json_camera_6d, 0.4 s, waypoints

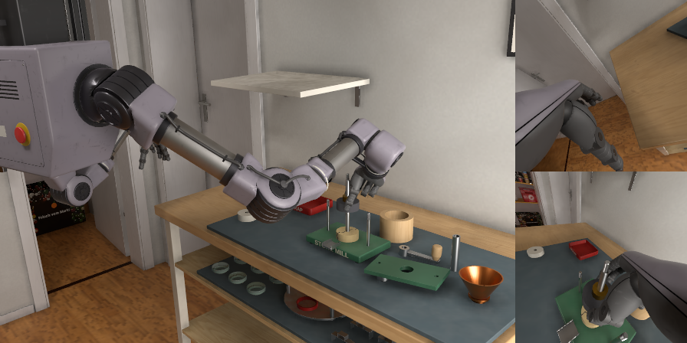R 240 80 1363, -36 85 39, 27 -30 92, 51, tips 15 13 124, 23 79 126, 5 78 125, -12 41 57, -27 39 53. L -360 -34 1789, 5 95 30, -57 28 -78, 96, tips 15 12 123, 26 -105 124, 5 -106 125, -16 -106 122, -40 -102 103. Base. Camera 641, -5 -95 -30
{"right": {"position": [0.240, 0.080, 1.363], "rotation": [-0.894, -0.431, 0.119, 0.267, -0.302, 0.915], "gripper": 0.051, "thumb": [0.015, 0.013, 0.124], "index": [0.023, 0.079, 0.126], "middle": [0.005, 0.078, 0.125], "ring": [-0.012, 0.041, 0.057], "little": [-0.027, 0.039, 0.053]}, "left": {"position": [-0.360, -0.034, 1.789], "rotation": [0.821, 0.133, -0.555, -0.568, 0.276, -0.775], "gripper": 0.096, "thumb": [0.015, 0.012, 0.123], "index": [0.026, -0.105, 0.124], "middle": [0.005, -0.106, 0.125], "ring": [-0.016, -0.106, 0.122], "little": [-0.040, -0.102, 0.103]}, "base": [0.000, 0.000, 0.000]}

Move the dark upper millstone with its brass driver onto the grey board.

{"right": {"position": [0.235, -0.017, 1.332], "rotation": [-0.893, -0.434, 0.117, 0.266, -0.302, 0.915], "gripper": 0.036, "thumb": [0.017, 0.033, 0.121], "index": [0.022, 0.068, 0.124], "middle": [0.005, 0.069, 0.123], "ring": [-0.012, 0.042, 0.056], "little": [-0.027, 0.040, 0.051]}, "left": {"position": [-0.360, -0.034, 1.789], "rotation": [0.821, 0.133, -0.555, -0.568, 0.276, -0.775], "gripper": 0.096, "thumb": [0.015, 0.012, 0.123], "index": [0.026, -0.105, 0.124], "middle": [0.005, -0.106, 0.125], "ring": [-0.016, -0.106, 0.122], "little": [-0.040, -0.102, 0.103]}, "base": [0.000, 0.000, -0.001]}
